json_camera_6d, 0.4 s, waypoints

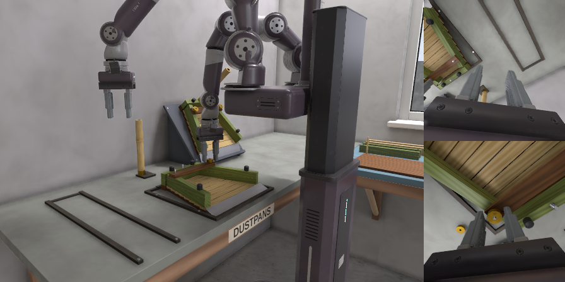R -7 66 1152, 1 98 20, -94 8 -33, 35. L -275 -81 887, 0 98 21, -100 2 -6, 43. Base. Camera 388, 0 -98 -20
{"right": {"position": [-0.007, 0.066, 1.152], "rotation": [0.338, 0.187, -0.922, -0.941, 0.082, -0.328], "gripper": 0.035}, "left": {"position": [-0.275, -0.081, 0.887], "rotation": [0.066, 0.210, -0.975, -0.998, 0.017, -0.064], "gripper": 0.043}, "base": [0.000, 0.000, 0.000]}

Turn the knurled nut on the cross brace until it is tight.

{"right": {"position": [-0.007, 0.066, 1.152], "rotation": [0.952, 0.047, -0.303, -0.306, 0.196, -0.932], "gripper": 0.035}, "left": {"position": [-0.275, -0.081, 0.886], "rotation": [0.066, 0.210, -0.975, -0.998, 0.017, -0.064], "gripper": 0.043}, "base": [0.000, 0.000, 0.000]}
